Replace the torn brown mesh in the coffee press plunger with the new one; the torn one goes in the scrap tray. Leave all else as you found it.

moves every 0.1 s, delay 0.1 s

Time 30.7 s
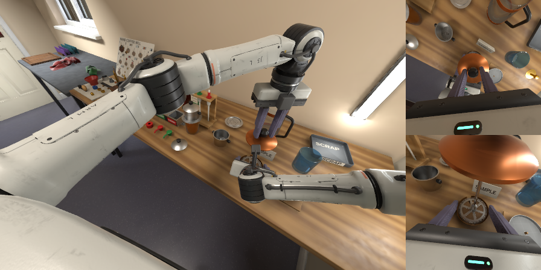C544 R557628340531564570592499460094e597549269 L556586338500600500600500494039e486531316

L500500501500555500500
L500500501500555500500
L500500500500555500500
L501500500500556500500
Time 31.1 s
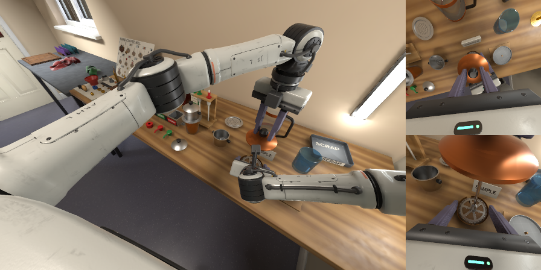C544 R557628340531564570592499460094e597549269 L557586338500600500564500423039e486531316

L500500501500556500500
L500501500499555500500
L500501500500555500500
L500500500500555500500
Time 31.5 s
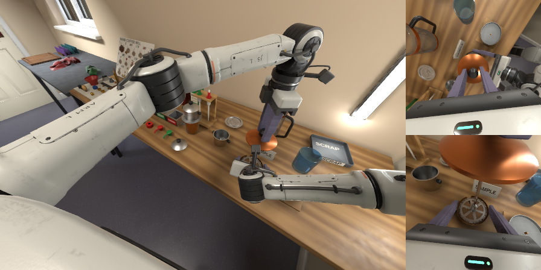C544 R557628340531564570592499460094e597549269 L557586338500600500486500401039e486530316

L500500501500555500500
L500501500500555500500
L500501500500556500500
L500500500500556501500
